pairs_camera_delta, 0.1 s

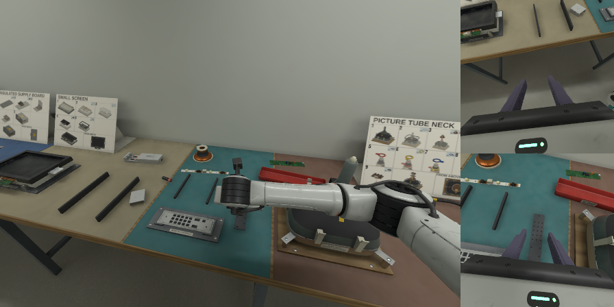R 41 172 614, 11 35 93, 98 10 -16, 58. L -711 251 362, 14 37 92, 97 14 -20, 58. Base. Camera 530, 0 -84 -54

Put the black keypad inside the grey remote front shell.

R: position x=+2 y=+17 z=+21 rotation rx=-0.1 ry=-0.2 rz=-0.1 | L: position x=+0 y=+0 z=+0
